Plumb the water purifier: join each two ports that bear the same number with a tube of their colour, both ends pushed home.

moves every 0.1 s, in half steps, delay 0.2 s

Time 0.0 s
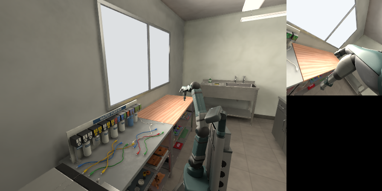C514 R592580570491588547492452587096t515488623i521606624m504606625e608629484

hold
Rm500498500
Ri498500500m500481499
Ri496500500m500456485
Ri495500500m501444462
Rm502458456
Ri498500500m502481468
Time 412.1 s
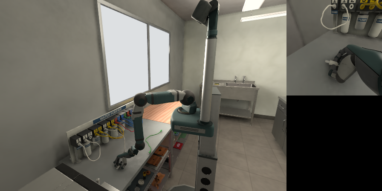C514 R446687459469579447414500550000t517536605i519558607m506544568e492560476

R500490503496504498500i503482489m500500497
R500478503492508496500t503519488i503482488
R501466504487512493500m500501498
R501458504485516491500i504481488
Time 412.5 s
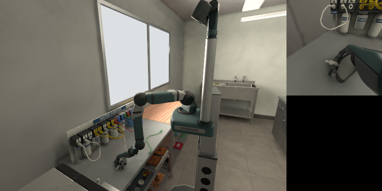C514 R446685459469578445415503553000t518536605i519558607m506544564e492558476

R501450507480520487500
R501442507477524487500
R502436509476526486500
R501434507476526486500
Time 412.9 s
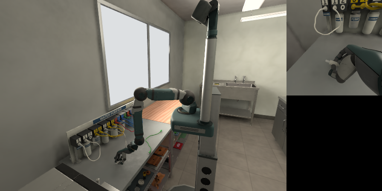C514 R446675460467573440423517562000t518536605i518558607m506545563e494547477

R498432507478526484500
R496432508479526486500
R493430508479526486500
R491428507477528487500
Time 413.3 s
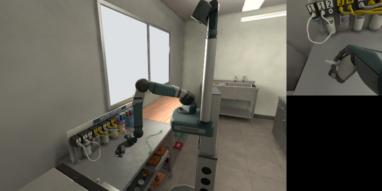C514 R445661462462566435439535571000t518536605i518558607m506545563e498532478

R488426507479528486500
R486424508479528486500
R479424509480530487500
R473426511480530487500
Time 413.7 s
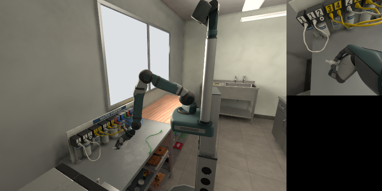C514 R443646463455560434457551575000t518536605i518558607m506545563e505517480

R467432513482530486500
R461438515482530486500
R451448518483530488500
R443460521484532489500
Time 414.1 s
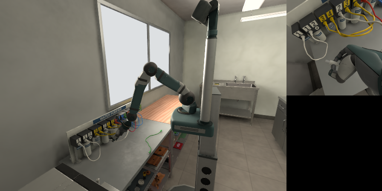C514 R436632466446555436479564574000t518536605i518558607m506545563e512507482

R435478527484532489500
R430494531484532489500
R427510533486534488500
R426522535486534488500
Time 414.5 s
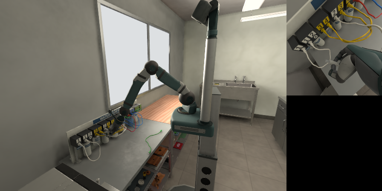C514 R425626470438553442498572569000t518536605i518558607m506545563e513507483

R427534539485534491500
R428544538487534493500
R431550538487534490500
R435552537487534490500
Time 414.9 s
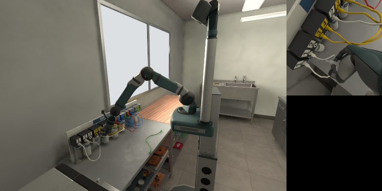C514 R409631477429553453519578559000t518536605i518558607m506545563e505516485

R447546533489530493500
R458536525491524495500
R472522516494518495500
R485512509496512498500
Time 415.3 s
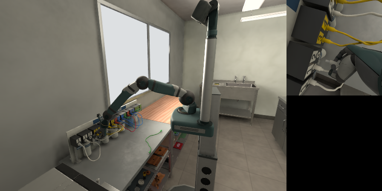C514 R396642485423554465537581545000t518536605i518558607m506545563e496535488

R494506505t503520487
hold
R498500501500500500500
hold
